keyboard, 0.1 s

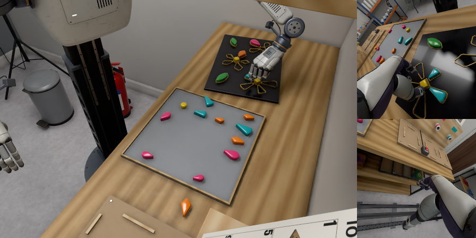R -509 639 476, 0 100 0, 60 0 -80, 96, tips 15 -12 123, 21 106 124, 4 106 125, -13 107 122, -28 104 102. L 314 676 866, 0 100 1, 88 0 48, 19, tips 15 -25 124, 15 -75 126, 6 -42 72, -10 -41 64, -21 -38 58. Base. Camera 724, -1 73 69, 100 2 0

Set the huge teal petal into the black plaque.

L> a5 r4 s17 q1 z5 little 0 -1 1
